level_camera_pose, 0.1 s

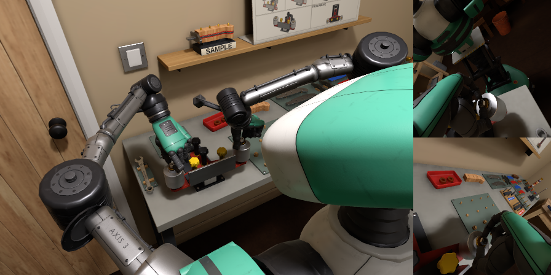R 82 499 601, 0 100 1, 52 -1 85, 10, tips 17 29 106, 18 64 108, 7 45 63, -10 42 56, -22 41 51. L -116 496 507, 1 100 1, -62 0 79, 8, tips 18 -32 105, 18 -63 107, 7 -45 64, -10 -42 57, -22 -41 52. Base. Camera 627, -3 62 79, 100 5 0
R520625400500600501552499585010t500500500i500500500m500500500r500500500l500500500 L471624377501600501438500579008t500500500i500500500m500500500r500500500l500500500 B500500500

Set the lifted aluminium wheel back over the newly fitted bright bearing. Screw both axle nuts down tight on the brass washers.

R521625400499600501546499589011i499501501 L471624377501600501432500574008t499502501i499499501m500502507r500501504l501502505
